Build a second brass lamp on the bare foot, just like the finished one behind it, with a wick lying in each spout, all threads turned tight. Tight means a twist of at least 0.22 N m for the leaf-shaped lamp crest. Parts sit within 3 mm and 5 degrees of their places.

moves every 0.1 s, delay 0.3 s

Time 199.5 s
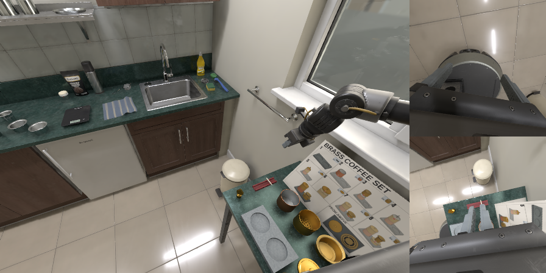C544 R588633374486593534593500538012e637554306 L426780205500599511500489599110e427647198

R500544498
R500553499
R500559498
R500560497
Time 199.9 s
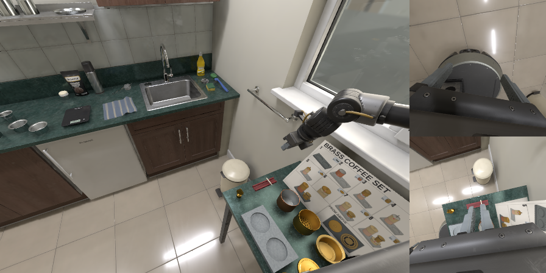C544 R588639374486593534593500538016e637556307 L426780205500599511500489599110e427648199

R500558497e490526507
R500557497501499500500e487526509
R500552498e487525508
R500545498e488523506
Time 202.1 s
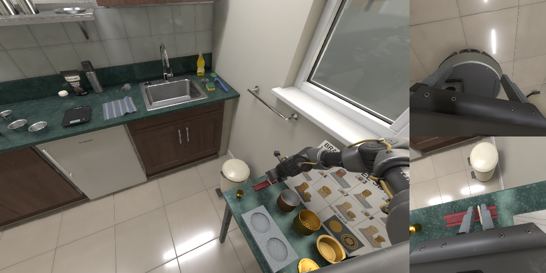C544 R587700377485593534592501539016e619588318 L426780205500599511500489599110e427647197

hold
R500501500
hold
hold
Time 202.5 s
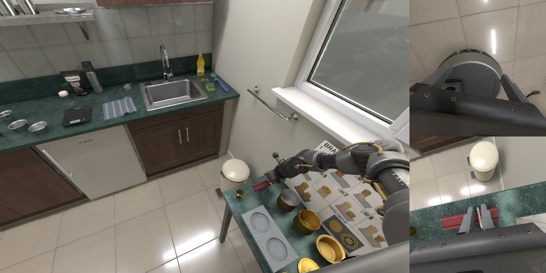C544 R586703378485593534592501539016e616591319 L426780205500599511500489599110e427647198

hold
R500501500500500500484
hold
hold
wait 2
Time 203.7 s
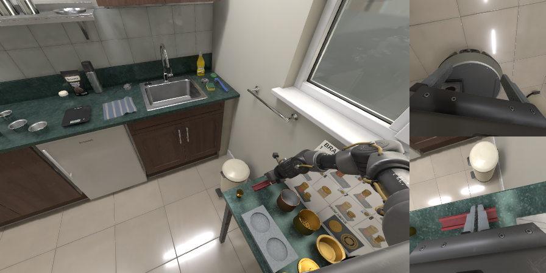C544 R587703377485593534592500539004e617590318 L426780205500599511500489599110e427647198

R509454497500518500500
R508453504500523500500e512474496
R508454506500525500500e507475500
R508453506499526501500
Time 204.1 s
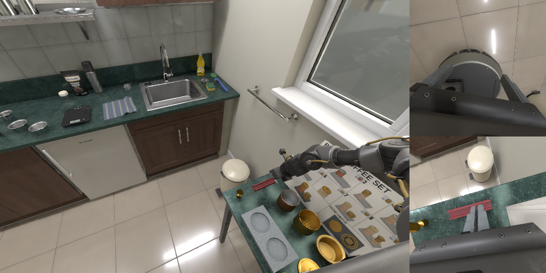C544 R589689373488592537595500531004e627580314 L425780205500599511500489599110e427647198

R509454504497525501500
R508455503495525501500
R508456503493525501500
R506458504492524502500
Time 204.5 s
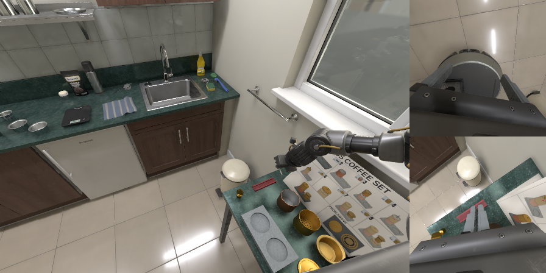C544 R593669374500592539600501498004e631571312 L426780205500599511500489599110e427647198

R505461503491522503500
R505466502492519502500e489480512
R504473501494515501500e490480512
R502481501495511501500e491481508
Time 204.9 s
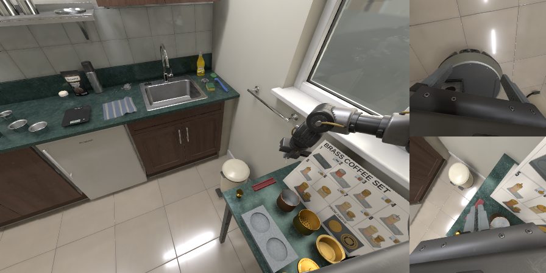C544 R596652376509595530594502465004e630563315 L426780205500599511500489599110e427647198

R502488501497507501500e494486505
R501493500498504501500e496492503
hold
hold
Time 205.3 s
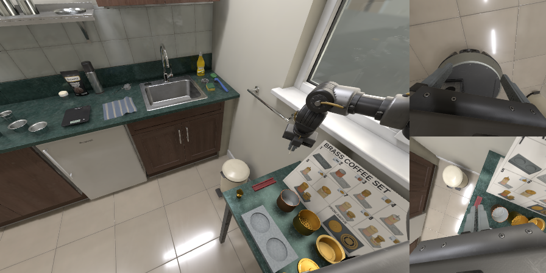C544 R598640376512597519584501445004e626555319 L426780205500599511500489599110e427648199

hold
B500500498
B498500493
B496500486
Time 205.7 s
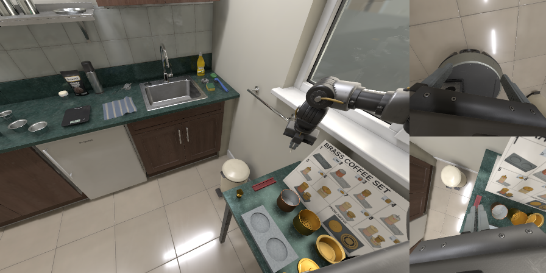C544 R598638376512598517582500442004e625553320 L426780205500599511500489599110e427647198

B494500478
B492500470
R502500499 B490500462
L500500500 B488500456
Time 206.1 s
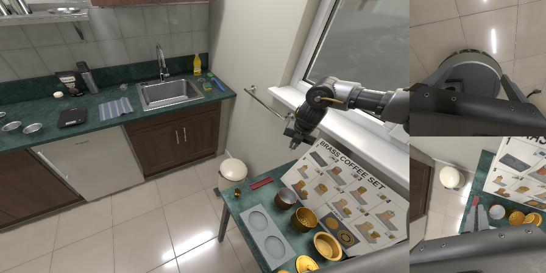C544 R598639376512598517582500442004e625553320 L426780205500599511500489599110e427647198

R501500499 B487501448
L500500501 B485501442
R501499498 B483501438
B481501432
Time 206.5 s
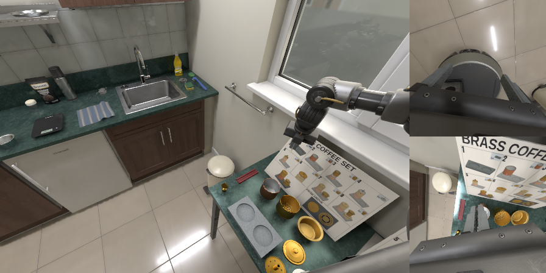C544 R598639376512598517582500442004e624553322 L426780205500599511500489599110e427647197

B481501427
B480502423
R500500500 B479502419
B478502417
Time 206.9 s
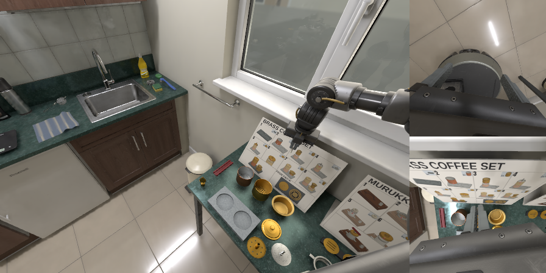C544 R598639376512598517582500442004e623553323 L425780205500599511500489599110e427647197

B478502418
B477502414
B477502414
B477502414
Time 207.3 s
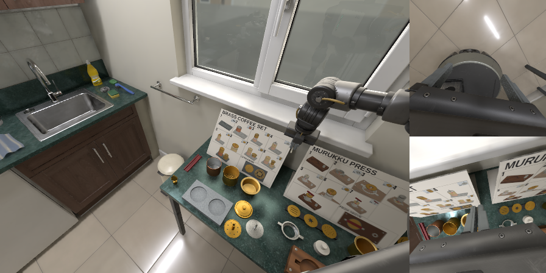C544 R599639376511598517582500442004e622553324 L425780205500599511500489599110e427647197

B478502414
B478502416
B478502418
B479502422
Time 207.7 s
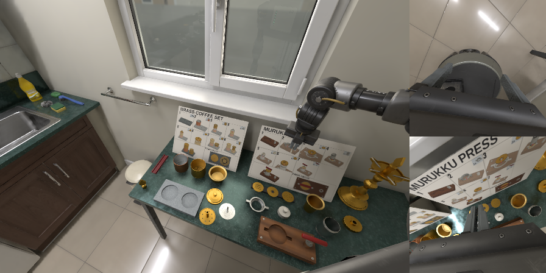C544 R599639376511598517582501442004e622553324 L425780205500599511500489599110e427647197

B481502425
B482502430
R499500501500500499500 B483502435
B484502440
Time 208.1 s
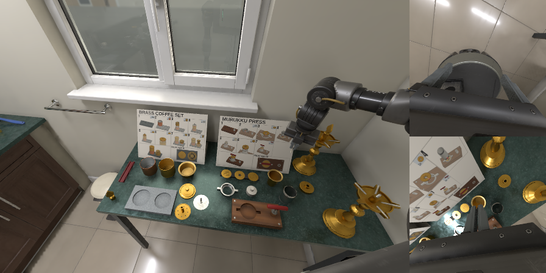C544 R599639376511598517582501442004e622553324 L425780205500599511500489599110e427648197

R499499500 B486502445
R499499500 B488501453
B489501459
R498500501 B491501466
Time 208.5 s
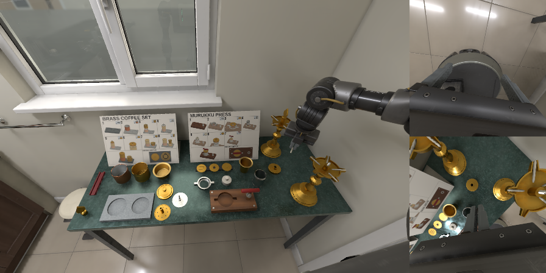C544 R599639376512598517582500442004e623553322 L425780205500599511500489599110e427647198

B493501473
R498500501 L500500499 B496501481
B498501488
hold
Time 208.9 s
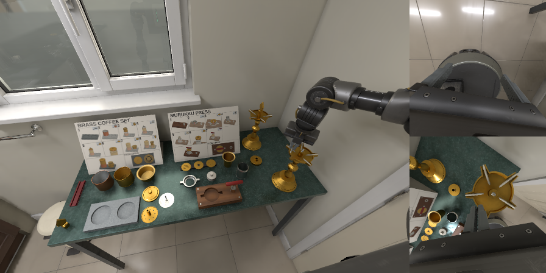C544 R598638376512598517582500442004e624553321 L425780206500599511500489599110e427648198

hold
hold
R500500500
hold
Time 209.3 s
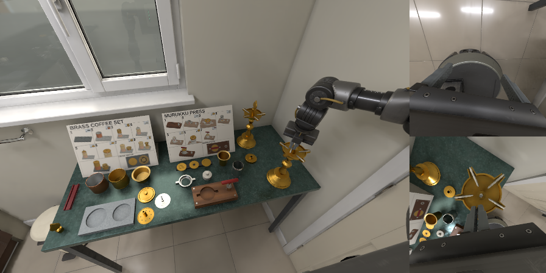C544 R598639376512598517582500442004e625553320 L426780205500599511500489599110e427647198

hold
hold
R500503500499507501500e496498503 B500500500
R501505500498513502500
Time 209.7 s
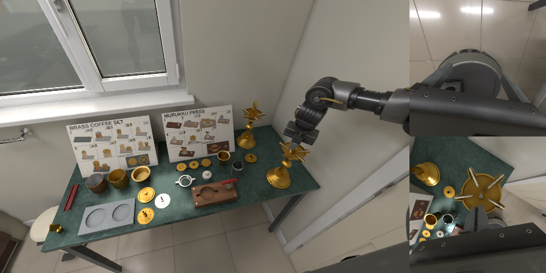C544 R598639376512598517582500442004e625553320 L426780205500599511500489599110e427647198

R501506500498516502500e493498506
R501507499498517502500e493499506
R500506499498517502500e492498506
R501507499498516502500e493498505
R500509500498514502500e495501505
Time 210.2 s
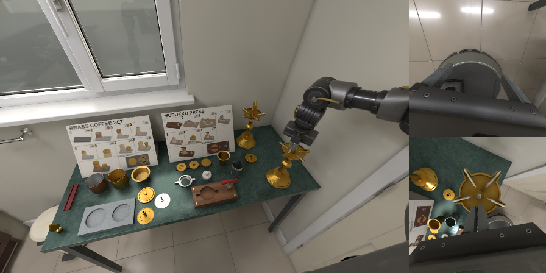C544 R598640376512598513572500431004e623553321 L426780205500599511500489599110e427647198

R501511500499511502500e496505503
R500511500
R500509500500502500500
R500504500
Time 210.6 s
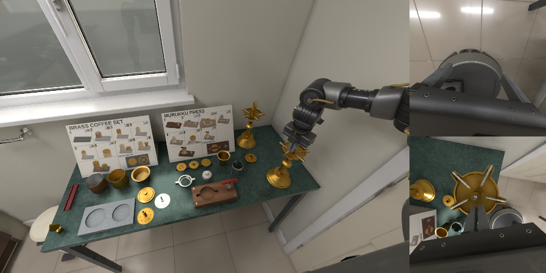C544 R599644376512599507553500415004e620553324 L426780205500599511500489599110e427647198

hold
hold
hold
hold
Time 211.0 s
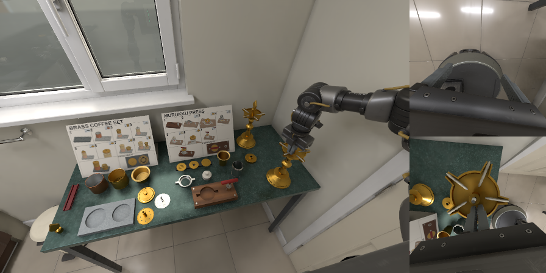C544 R599647376512599507550500414004e620554324 L426780205500599511500489599110e427647198

R500502500
R499503500500500501500
R499504499
hold
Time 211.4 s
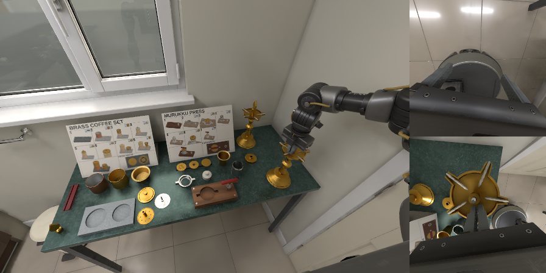C544 R599647376512599507550500414004e620554324 L426780205500599511500489599110e427647198

R500502499
hold
hold
hold
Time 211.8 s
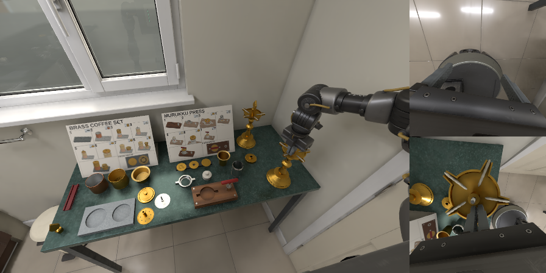C544 R599648376511599507550501414004e620555324 L426780205500599511500489599110e427647198

R500499500500500500510
R500499500500500500508
hold
hold
R500495500
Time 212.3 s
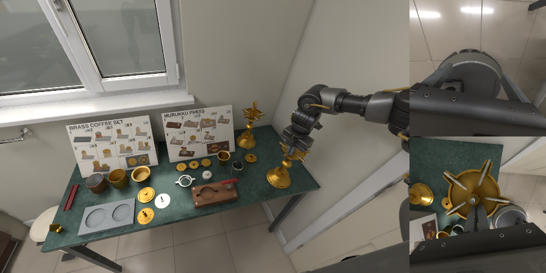C544 R599648376511599507550501414005e620555324 L426780205500599511500489599110e427647198

R500485500
R500474499500498499500
R500467497501495498500e503477496
R500471494503489496500e507474492
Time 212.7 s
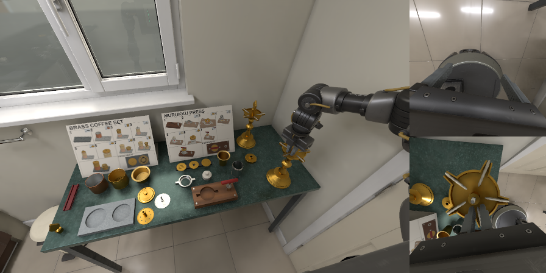C544 R599647376511599507550501414012e620555324 L426780205500599511500489599110e427647198

R500482490506482493500
R501493487507477492500
R501497487508476492500
R501498488509476492500
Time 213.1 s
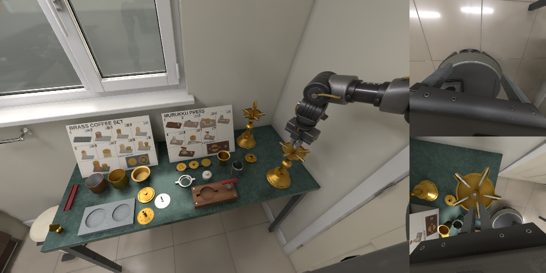C544 R599635374514598511560501420012e622547322 L426780205500599511500489599110e427647198

R500498488509477493500
R499497490507481495500
R499497493505487497500
R499499496503492498500
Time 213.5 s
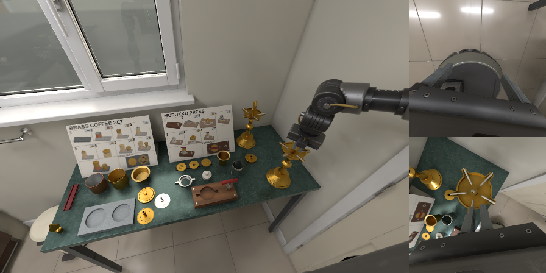C544 R599634369519594529583501444012e629546316 L425780205500599511500489599110e427647198

hold
hold
hold
hold
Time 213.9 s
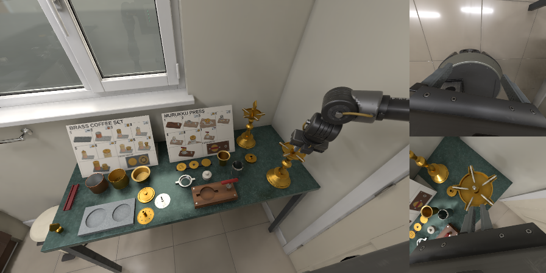C544 R599633366517591538591500460012e634547310 L426780205500599511500489599110e427647198

hold
B500500502
B501500506
B501500513
B502500520
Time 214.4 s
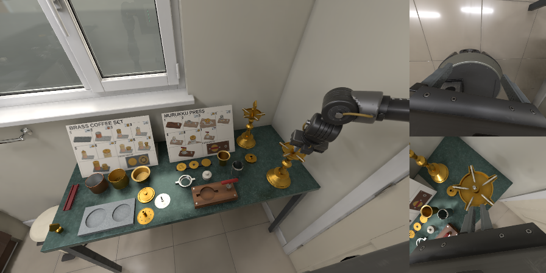C544 R599633366517591538591500460012e634547310 L426780205500599511500489599110e427647198

B502500528
B503500534
R499499501 B503500541
L500500499 B504500547
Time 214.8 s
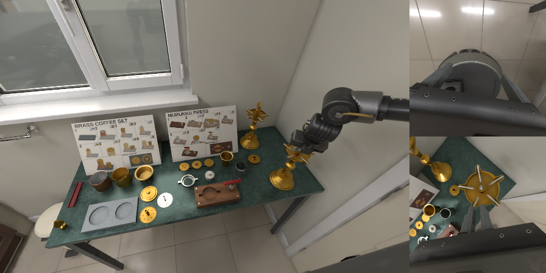C544 R599633366517591538591500459012e634547310 L425780205500599511500489599110e426647198

R498500501 B505500553
B505500558
B505500564
B506500569
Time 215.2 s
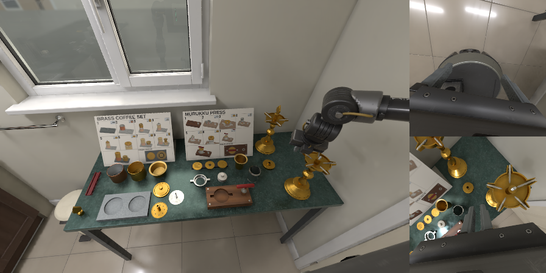C544 R598633367517591538591500459012e634547310 L425780205500599511500489599110e427647198

B506500573
B506501575
B507501579
R499499500 B507501582
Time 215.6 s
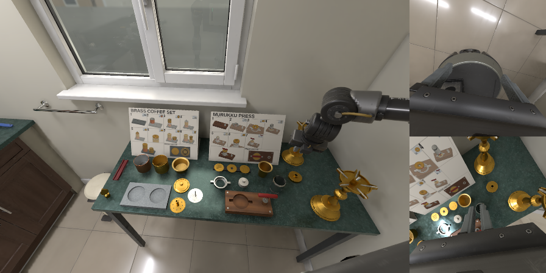C544 R598633367517591538591500459012e634547311 L425780205500599511500489599110e427647198

B507501584
B507501587
B507501587
B507501588
